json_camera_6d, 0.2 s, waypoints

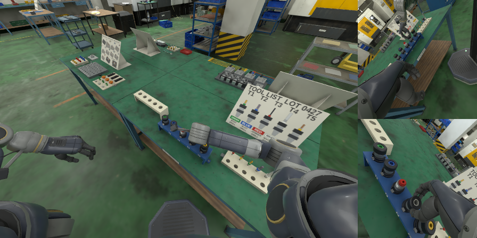R 82 99 662, -1 65 76, 23 -74 63, 34, tips 15 22 124, 24 71 125, 5 71 125, -10 43 56, -22 42 51. L -399 164 499, 0 64 76, -94 26 -22, 40, tips 15 -19 124, 24 -74 125, 7 -74 125, -10 -40 66, -21 -39 60. Base. Camera 713, 0 -64 -76
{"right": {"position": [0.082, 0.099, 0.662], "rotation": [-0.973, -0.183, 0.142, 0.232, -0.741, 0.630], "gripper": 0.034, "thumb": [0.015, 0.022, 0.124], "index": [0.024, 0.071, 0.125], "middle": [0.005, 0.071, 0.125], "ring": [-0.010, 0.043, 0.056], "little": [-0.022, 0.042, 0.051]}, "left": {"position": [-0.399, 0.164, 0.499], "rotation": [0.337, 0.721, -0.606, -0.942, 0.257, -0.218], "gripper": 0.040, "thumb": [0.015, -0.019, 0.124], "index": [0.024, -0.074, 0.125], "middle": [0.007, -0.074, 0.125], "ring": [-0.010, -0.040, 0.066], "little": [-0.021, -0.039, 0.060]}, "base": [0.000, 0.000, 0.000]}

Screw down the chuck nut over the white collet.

{"right": {"position": [0.081, 0.099, 0.661], "rotation": [-0.862, -0.388, 0.326, 0.507, -0.659, 0.556], "gripper": 0.018, "thumb": [0.018, 0.040, 0.120], "index": [0.022, 0.062, 0.123], "middle": [0.007, 0.063, 0.123], "ring": [-0.010, 0.043, 0.056], "little": [-0.022, 0.042, 0.051]}, "left": {"position": [-0.400, 0.164, 0.500], "rotation": [0.337, 0.724, -0.602, -0.942, 0.255, -0.219], "gripper": 0.040, "thumb": [0.015, -0.019, 0.124], "index": [0.024, -0.074, 0.125], "middle": [0.007, -0.074, 0.125], "ring": [-0.010, -0.041, 0.065], "little": [-0.021, -0.039, 0.059]}, "base": [0.000, -0.001, 0.001]}
